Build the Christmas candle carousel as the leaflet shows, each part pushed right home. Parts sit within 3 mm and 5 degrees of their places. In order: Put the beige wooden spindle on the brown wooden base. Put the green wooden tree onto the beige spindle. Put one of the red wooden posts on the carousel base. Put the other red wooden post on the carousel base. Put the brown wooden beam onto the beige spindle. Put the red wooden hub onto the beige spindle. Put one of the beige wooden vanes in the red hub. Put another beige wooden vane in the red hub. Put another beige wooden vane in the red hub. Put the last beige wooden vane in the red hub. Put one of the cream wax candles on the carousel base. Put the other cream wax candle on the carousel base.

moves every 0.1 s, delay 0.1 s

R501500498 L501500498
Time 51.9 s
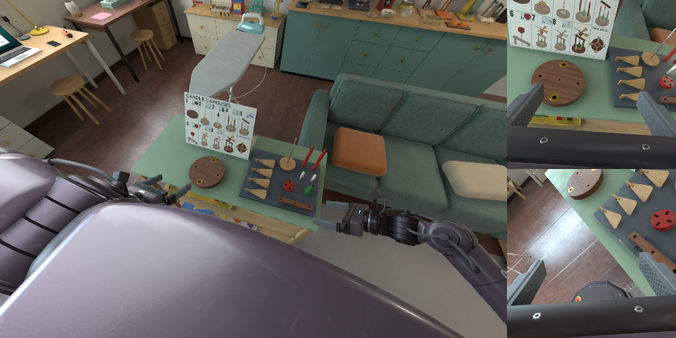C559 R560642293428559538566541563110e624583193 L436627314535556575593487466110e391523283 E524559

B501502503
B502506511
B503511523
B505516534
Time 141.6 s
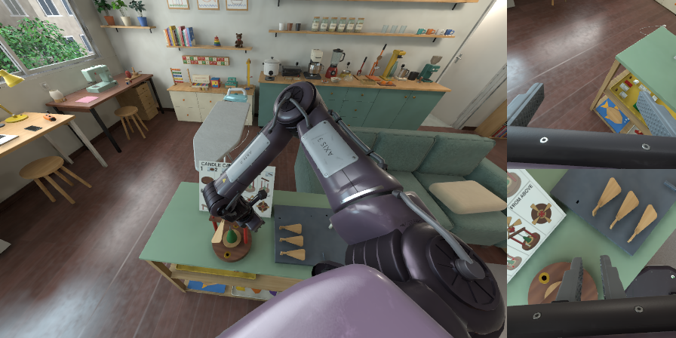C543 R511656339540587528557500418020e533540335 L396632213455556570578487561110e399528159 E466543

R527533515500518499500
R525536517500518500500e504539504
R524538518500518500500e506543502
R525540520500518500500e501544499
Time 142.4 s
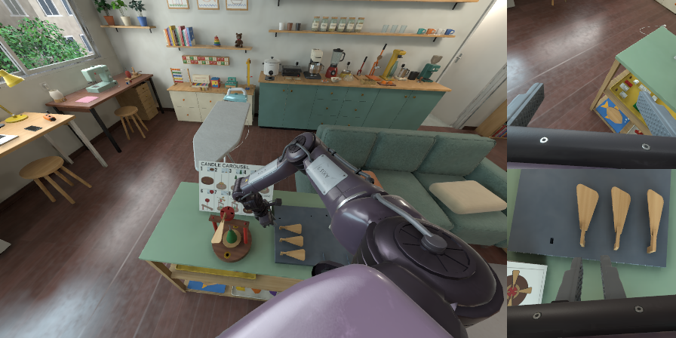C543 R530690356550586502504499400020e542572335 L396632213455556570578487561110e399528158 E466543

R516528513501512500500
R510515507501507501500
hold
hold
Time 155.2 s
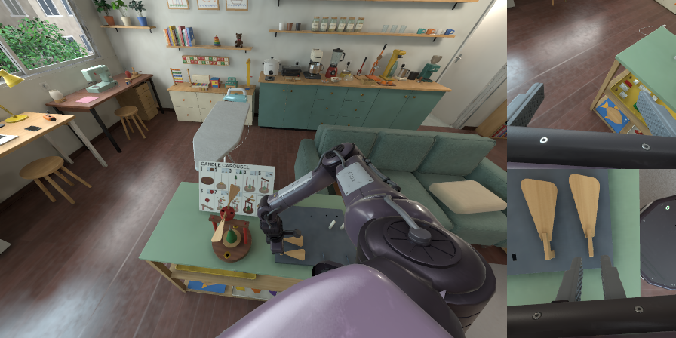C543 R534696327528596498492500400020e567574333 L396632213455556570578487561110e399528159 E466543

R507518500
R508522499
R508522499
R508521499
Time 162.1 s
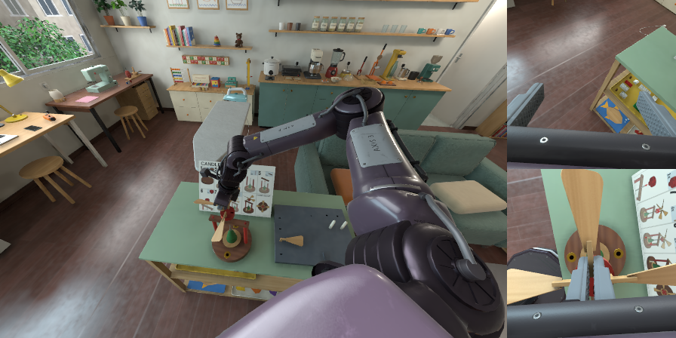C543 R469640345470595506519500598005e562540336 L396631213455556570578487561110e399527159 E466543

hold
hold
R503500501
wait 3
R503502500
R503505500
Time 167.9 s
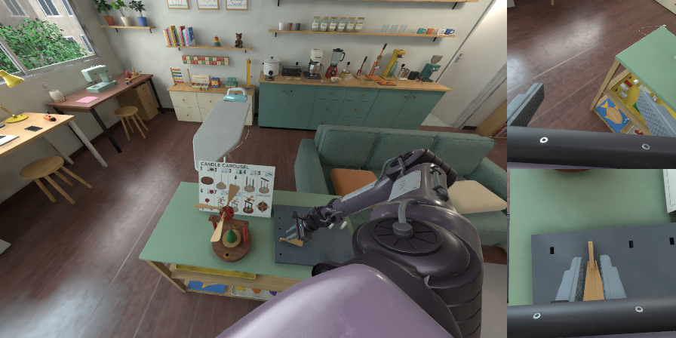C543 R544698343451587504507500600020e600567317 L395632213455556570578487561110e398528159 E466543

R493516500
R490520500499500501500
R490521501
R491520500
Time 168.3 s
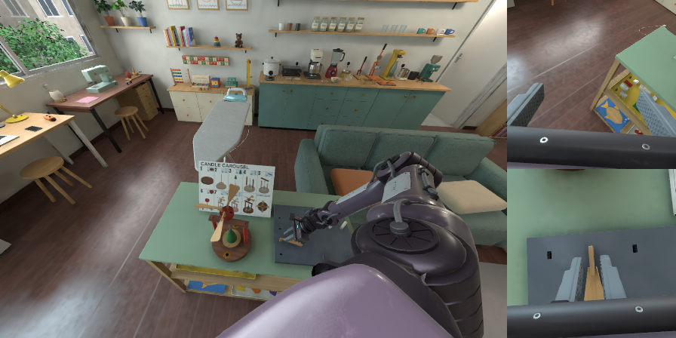C543 R540704343450587503507501600020e594573320 L395632213455556570578487561110e398528159 E466543

R492517500
R496511500
hold
hold
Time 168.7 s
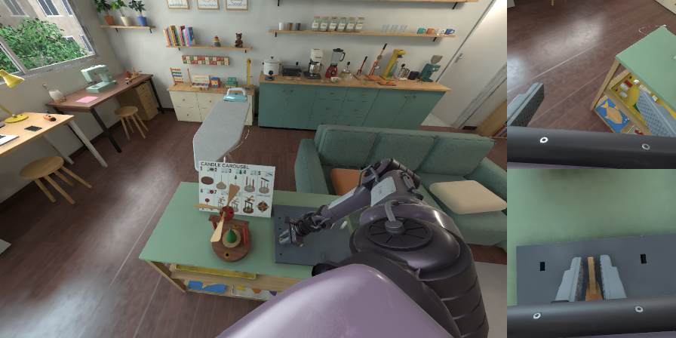C543 R537710343450587503507501600020e591577320 L395632213455556570578487561110e399528158 E466543

hold
R501501500501500500480
hold
hold
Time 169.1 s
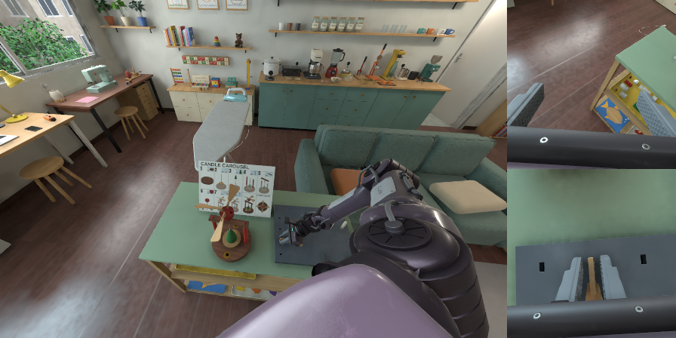C543 R537709343450587504507500600020e591577321 L395632213455556570578487561110e398528159 E466543

hold
hold
hold
R502496500
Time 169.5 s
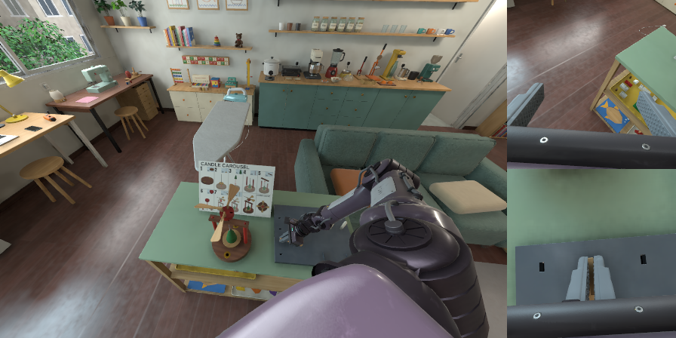C543 R537709343450587504507500600005e591577320 L395632213455556570578487561110e398528159 E466543

R502487500
R500475500
R498465500
R492459499499501500500
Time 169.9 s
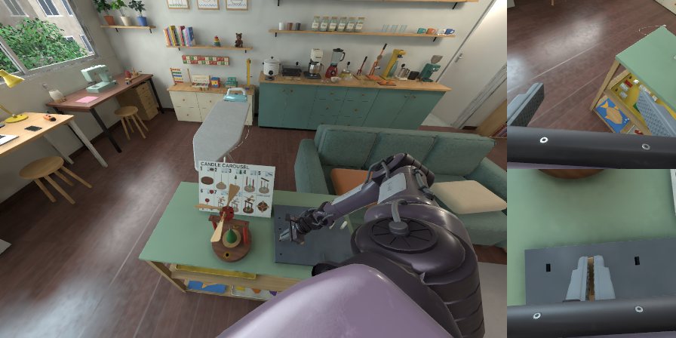C543 R537699343450587504508499600005e597569318 L395632213455556570578487561110e398528158 E466543

R483455499
R475454500500501499500
R471455500500501499500
R469457500499502499500
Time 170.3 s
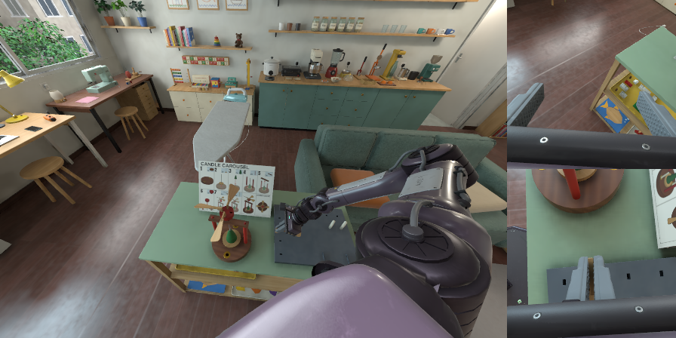C543 R526678343451587505510499600005e605560313 L395632213455556570578487561110e398528159 E466543

R467459500499502499500
R465460500500502498500
R465460500500502498500
R464461499500502499500
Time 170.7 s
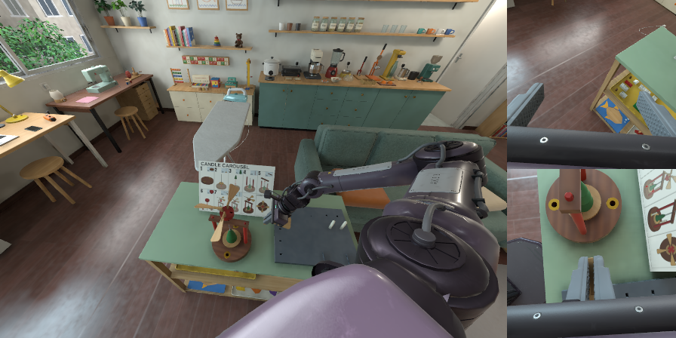C543 R510659343454588507513499599005e605557313 L395632213455556570578487561110e398528159 E466543

R464462499500502499500
R463462499500502499500
R462463500500502499500e461496533
R461468500500502498500
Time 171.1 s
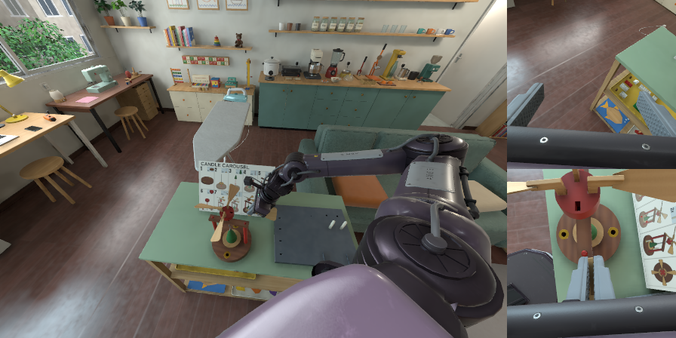C543 R493642343456589508516499599005e597556321 L395632213455556570578487561110e398528159 E466543

R461475500500502498500
R469490499500502499500
R483509500
R495516499
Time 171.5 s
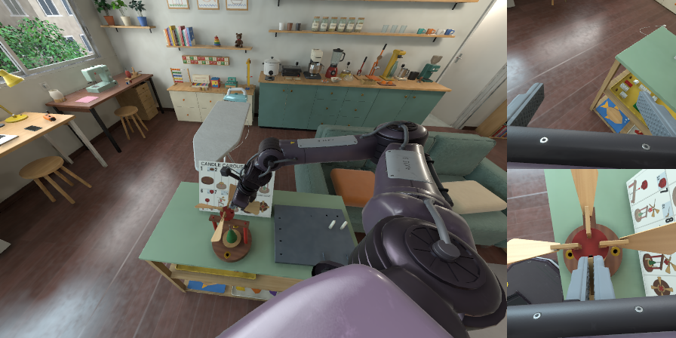C543 R480637343458590509519499598005e586555329 L396632213455556570578487561110e399528159 E466543

R502510500
hold
hold
hold
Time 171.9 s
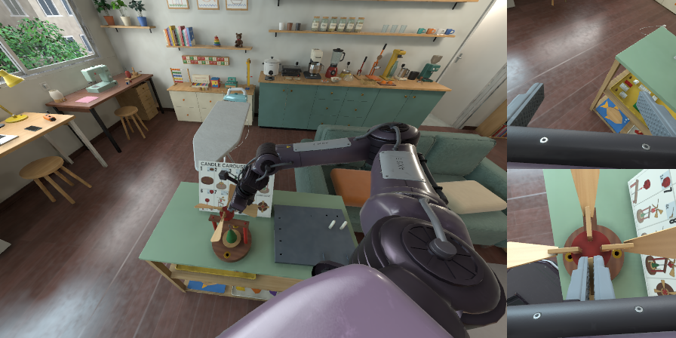C543 R479640343457590509519499598005e584556329 L396632213455556570578487561110e398528159 E466543

hold
hold
R503500499
hold
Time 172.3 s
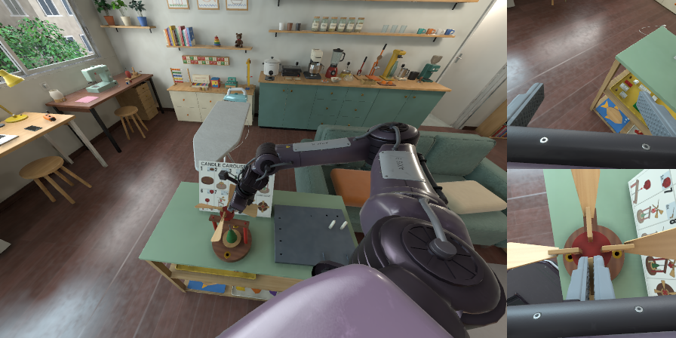C543 R479640343458590509519499598005e585556329 L396632213455556570578487561110e399528158 E466543

R503500500
hold
hold
R502502500499501500500
R502504500499502499500
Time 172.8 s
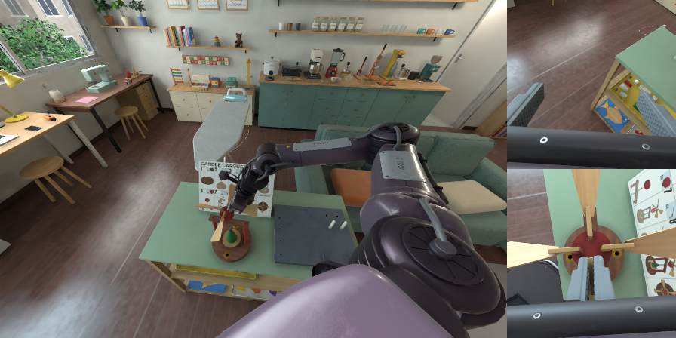C543 R479639343458590509519499598005e585556329 L396632213455556570578487561110e399528159 E466543

R503508500
R503510500
R503507500
hold
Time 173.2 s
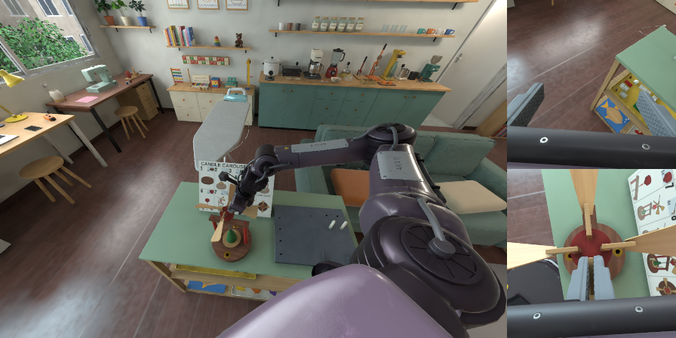C543 R479642343459591509520499598005e584557330 L396632213455556570578487561110e399528159 E466543

hold
R502501499
hold
hold
R503504500500500502500
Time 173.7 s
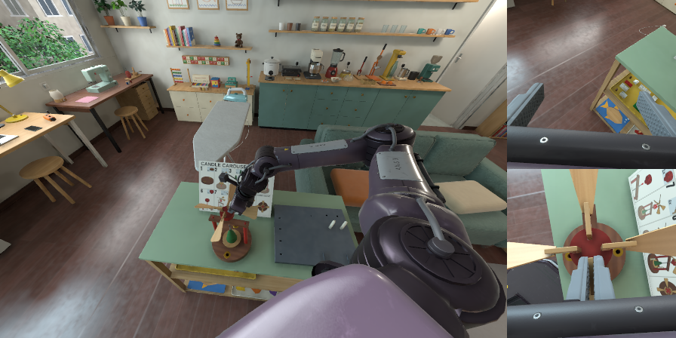C543 R479643343459591509520499598005e584557330 L396632213455556570578487561110e399528159 E466543

R504508500500500503500
R505509500
R505507500500500501500
hold
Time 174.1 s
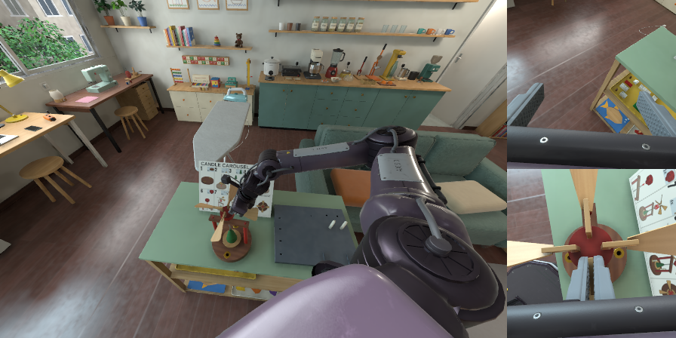C543 R480645343456589510521500598005e585558329 L396632213455556570578487561110e399528159 E466543

R503504499
hold
R503504500
R503504500499499500500
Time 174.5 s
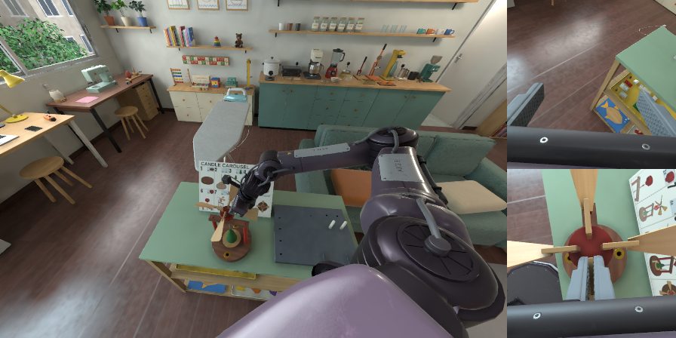C543 R480645343455589510520500598005e586559329 L396632213455556570578487561110e399528159 E466543

R504502500500500502500
R504500499501500504500
R503500499501500504500
R503500500500500502500
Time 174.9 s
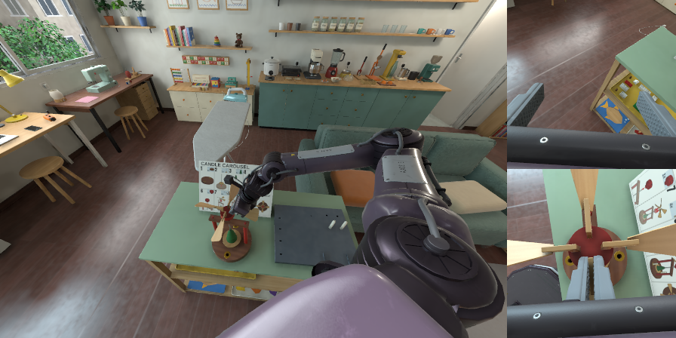C543 R480645343451587510520500598005e588559327 L396632213455556570578487561110e399528158 E466543

hold
hold
R502501500500500500515
hold
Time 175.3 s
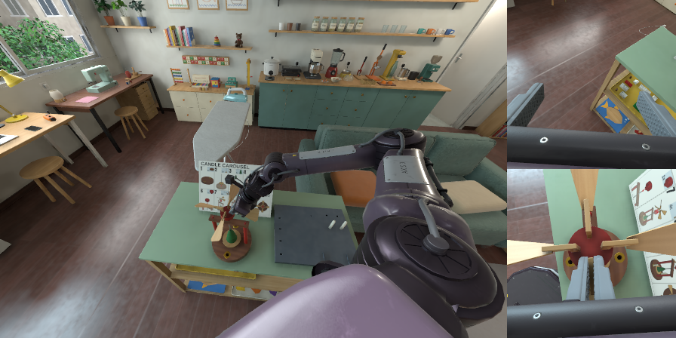C543 R480645343451587510520500598005e589559327 L396632213455556570578487561110e399528159 E466543

hold
hold
hold
hold
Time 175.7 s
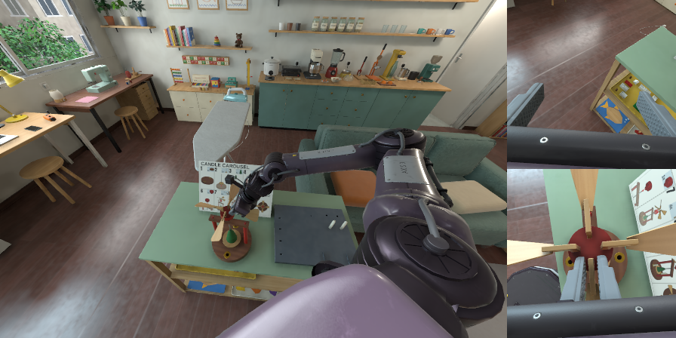C543 R480645343451587510520500598020e589559327 L396632213455556570578487561110e399528159 E466543

R503499499
R509489498
R517478497
R528472498500502501500
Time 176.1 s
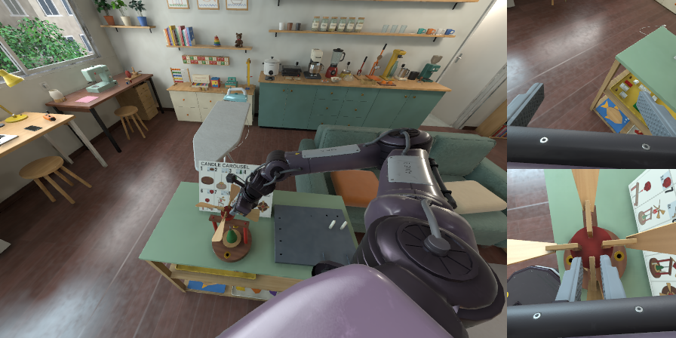C543 R484640342451587510520500598020e593557324 L396632213455556570578487561110e399528158 E466543

R538473499500505502500
R548485501501509504500
R555499504501513505500
R557509506501515505500
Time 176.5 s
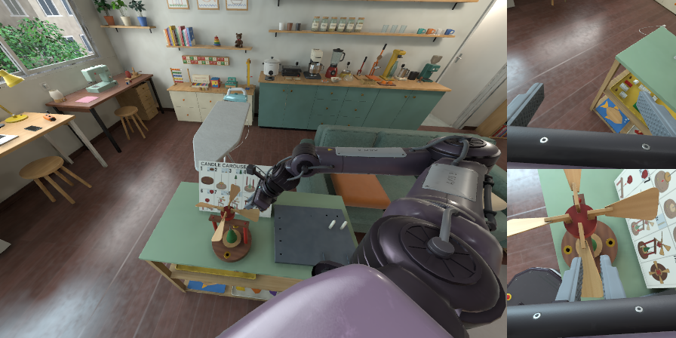C543 R502632343449584518533500594020e611554306 L396632213455556570578487561110e398528159 E466543

R555515506502514505500
R553521506502513504500e516496469
R552525505502513504500e511498475
R551528505503513504500e506497482
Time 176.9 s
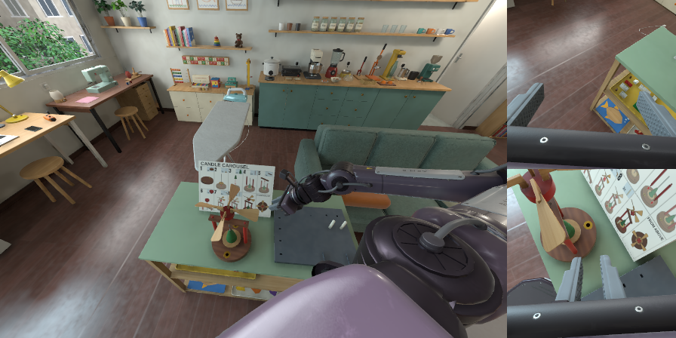C543 R525640346448580531552500585020e621550286 L395632213455556570578487561110e398527159 E466543

R550529505503513504500e504496488
R549531504503513504500
R549532505503512504500
R548533505503512503500e496498516
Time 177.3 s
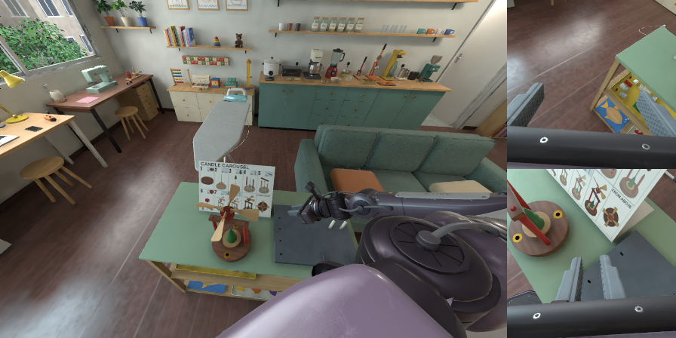C543 R546653348451575544568500574020e622548279 L395632213455556570578487561110e398528159 E466543

R548533505503512503500e492499528
R548533504503512503500e489500536
R548533505504513503500e486508541
R547534505504513503500e481517543
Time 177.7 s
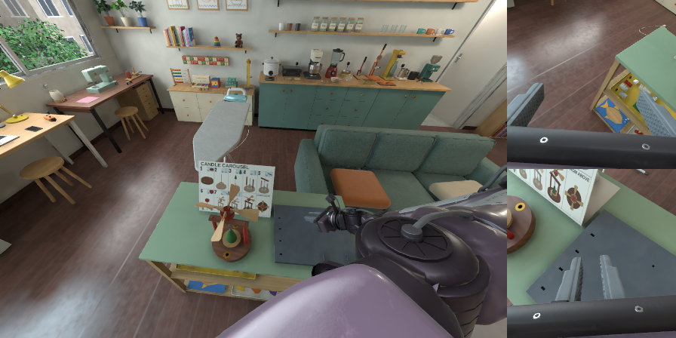C543 R567667350457571556580500560020e618548292 L395632213455556570578487561110e398528159 E466543

R548533506505513503500e479525542
R548533505505513502500
R549533506505513502500e478539526
R549534505505513502500e483542513
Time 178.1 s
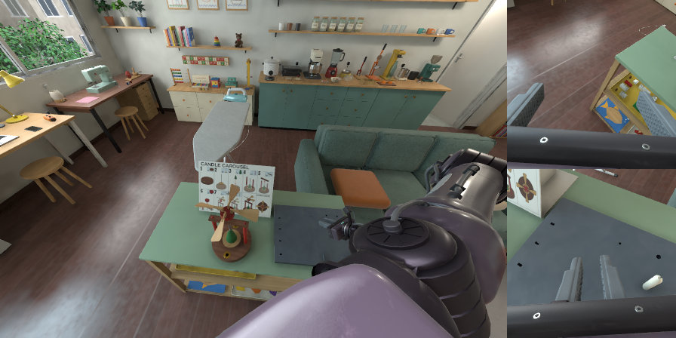C543 R587681352466566567589500545020e609563307 L395632213455556570578487561110e398528159 E466543

R550536503504513502500e488545501
R547532504505512501500e492540492
R542527504504511501500e494532489
R527517503503508500500
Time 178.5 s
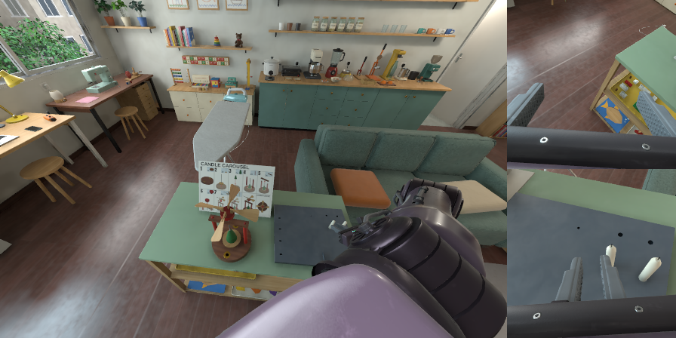C543 R606694353476561575595501530020e604583304 L395632213455556570578487561110e398528159 E466543

R511507503
hold
hold
R502508508500500500512
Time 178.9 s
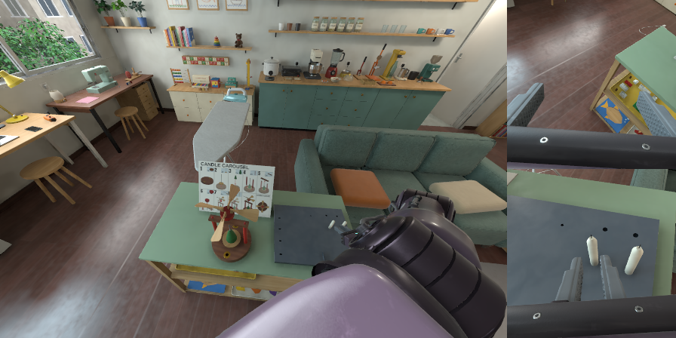C543 R608695354478560577596500527020e604585304 L395632213455556570578487561110e398528159 E466543

R500514515
R499516517
R498516518
R499516517
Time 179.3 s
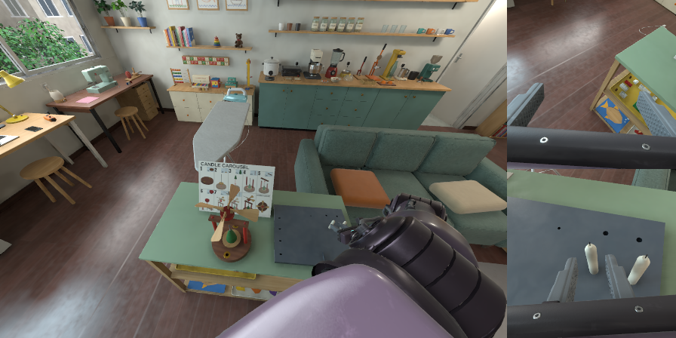C543 R606700361478560577596500527032e600590303 L395632213455556570578487561110e398528159 E466543

R499514515
R500510508
hold
hold
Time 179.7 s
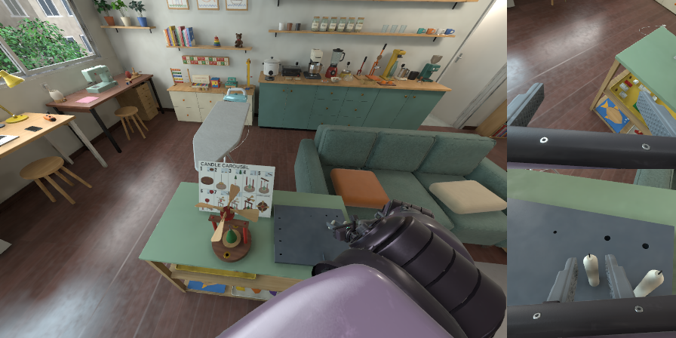C543 R605703364478560577596500527032e598594302 L395632213455556570578487561110e398528159 E466543

hold
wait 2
R503504501
hold
hold
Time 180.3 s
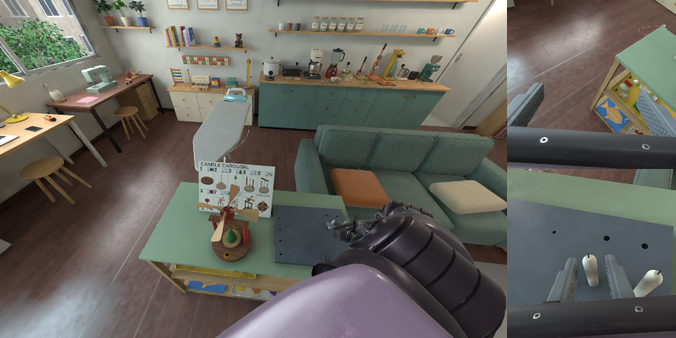C543 R605704364478560577596500527032e598594302 L395632213455556570578487561110e398528159 E466543

hold
R502504501500500500468
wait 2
R503503500
hold
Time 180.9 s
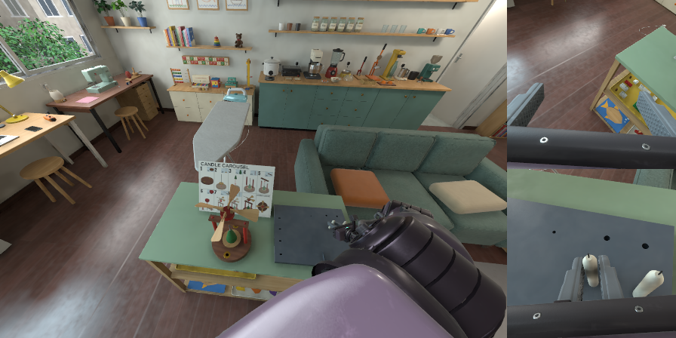C543 R605704365478560577596500527013e598594302 L395632213455556570578487561110e398528159 E466543

hold
R503498500
R502489500
R500479500
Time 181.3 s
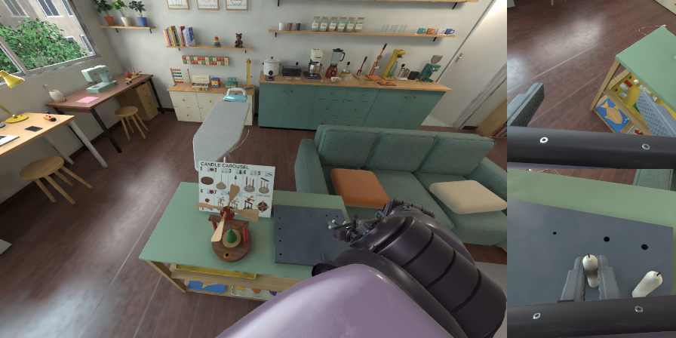C543 R605701364478560577596500527013e600591303 L395632213455556570578487561110e398528159 E466543

R495470501500498500500
R482470501500492500500
R464477501500486501500
R452486501500482501500
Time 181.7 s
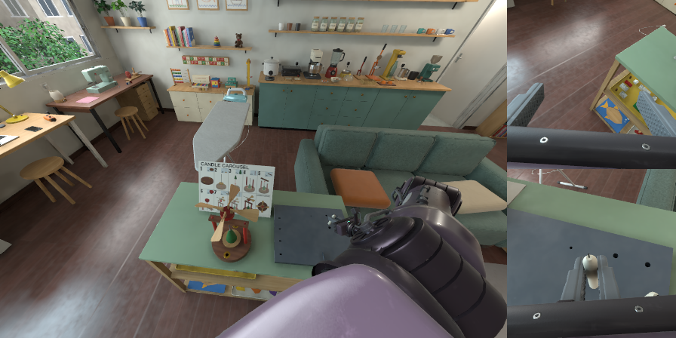C543 R596688365471561574593500537012e605576308 L395632213455556570578487561110e398528159 E466543

R449492501500481501500
R448497501500481501500
R449501501500481500500
R450504500500481500500
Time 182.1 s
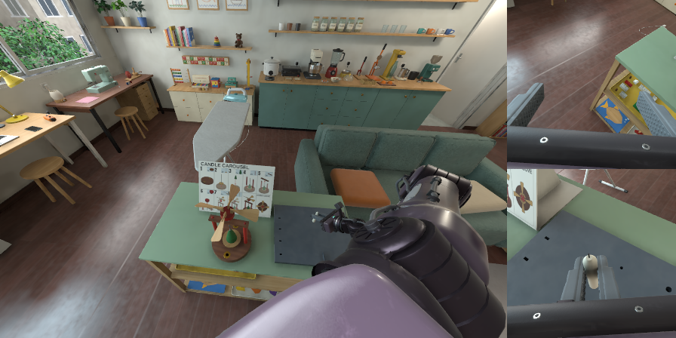C543 R573686365451560563579500562012e605572310 L395632213455556570578487561110e398528159 E466543

R450505500500481500500e490501511
R450506500500481500500
R451507500500482500500
R451508499500482501500
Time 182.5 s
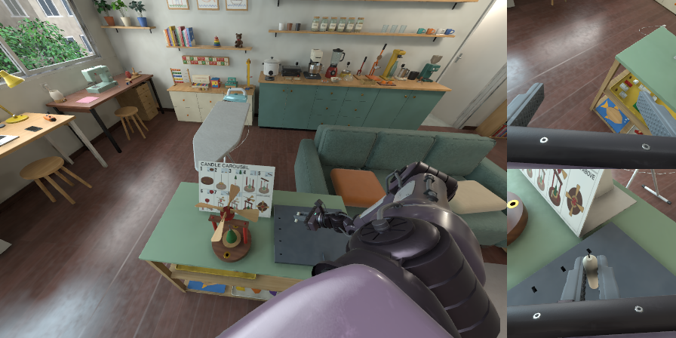C543 R550688365435560546558499582012e600574314 L395632213455556570578487561110e398528159 E466543

R451508499500481501500
R452508499499481500500
R452508499499482500500
R452508499500482500500
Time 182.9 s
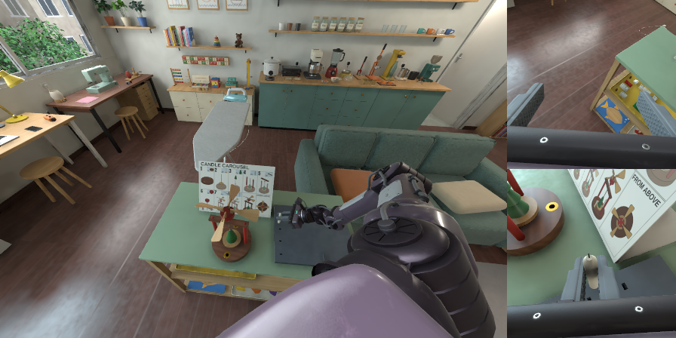C543 R528691364424560526532500595012e593578318 L395632213455556570578487561110e398528158 E466543

R452509499500482500500
R451508499500482500500
R450508498500483500500
R452507498500486499500
